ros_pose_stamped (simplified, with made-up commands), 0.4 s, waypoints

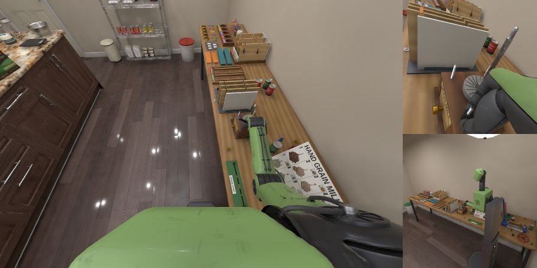R 615 -266 107, 13 19 -97, 83 -56 0, 7, tips 15 30 124, 16 60 126, 6 45 63, -10 43 55. Base. Head 0 58. Camera 119 0 803, 53 0 -85, 0 -100 0
pose: {position: {x: 0.6150, y: -0.2661, z: 0.1069}, orientation: {x: -0.877, y: -0.467, z: -0.102, w: 0.053}}
gripper: {position: 0.0073}
thumb: {thumb_x: 0.0149, thumb_y: 0.0302, thumb_z: 0.1244}
index: {index_x: 0.0157, index_y: 0.0598, index_z: 0.1261}
middle: {middle_x: 0.0064, middle_y: 0.0451, middle_z: 0.0629}
ring: {ring_x: -0.0101, ring_y: 0.0430, ring_z: 0.0555}
base: {forward: 0.0000, left: 0.0000, turn_left: 0.000}
head: {pan: 0.000, tilt: 1.011}

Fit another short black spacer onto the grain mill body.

pose: {position: {x: 0.5889, y: -0.2448, z: 0.1618}, orientation: {x: -0.876, y: -0.468, z: -0.103, w: 0.053}}
gripper: {position: 0.0154}
thumb: {thumb_x: 0.0149, thumb_y: 0.0261, thumb_z: 0.1244}
index: {index_x: 0.0146, index_y: 0.0677, index_z: 0.1251}
middle: {middle_x: 0.0064, middle_y: 0.0441, middle_z: 0.0673}
ring: {ring_x: -0.0100, ring_y: 0.0407, ring_z: 0.0641}
